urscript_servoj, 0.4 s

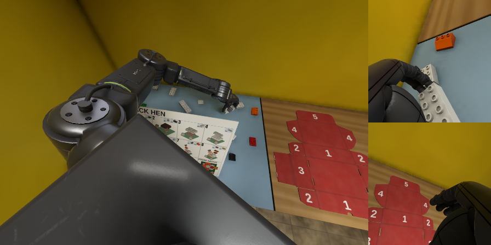R joints -3 115 17 120 -84 59 -140, 462 -334 1262, 0 0 -100, 100 0 0, 81, tips 13 -10 103, 18 89 104, 3 90 105, -11 90 102, -24 88 86. L joints 68 37 -98 88 40 -40 53, 577 118 903, 1 -1 -100, -93 37 -1, 59, tips 12 -3 105, 20 -75 105, 5 -75 105, -8 -33 49, -17 -33 44. Torso joints 836. Base. Head 40 61. Camera 104 40 1488, 36 31 -88, 65 -76 0
servoj([-0.0470, 2.0072, 0.2920, 2.0859, -1.4747, 1.0253, -2.4403]) # right
rq_move(0) # right
set_thumb([0.013, -0.010, 0.103]) # right
set_index([0.018, 0.089, 0.104]) # right
set_middle([0.003, 0.090, 0.105]) # right
set_ring([-0.011, 0.090, 0.102]) # right
set_little([-0.024, 0.088, 0.086]) # right
servoj([1.1877, 0.6498, -1.7130, 1.5346, 0.7033, -0.6970, 0.9276]) # left
rq_move(68) # left
set_thumb([0.012, -0.003, 0.105]) # left
set_index([0.020, -0.075, 0.105]) # left
set_middle([0.005, -0.075, 0.105]) # left
set_ring([-0.008, -0.033, 0.049]) # left
set_little([-0.017, -0.033, 0.044]) # left
set_torso([0.836])
set_base([0.000, 0.000, 0.0000])
set_head([0.7054, 1.0695])

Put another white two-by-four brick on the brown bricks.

servoj([-0.0457, 2.0088, 0.2938, 2.0842, -1.4714, 1.0272, -2.4420]) # right
servoj([1.2695, 0.9678, -1.7133, 1.7272, 0.7706, -0.7351, 0.9731]) # left
rq_move(115) # left
set_thumb([0.014, -0.016, 0.104]) # left
set_index([0.019, -0.067, 0.105]) # left
set_middle([0.005, -0.070, 0.105]) # left
set_ring([-0.008, -0.034, 0.047]) # left
set_little([-0.017, -0.034, 0.043]) # left
set_torso([0.835])
set_base([0.000, 0.000, 0.0001])
set_head([0.7038, 1.0693])
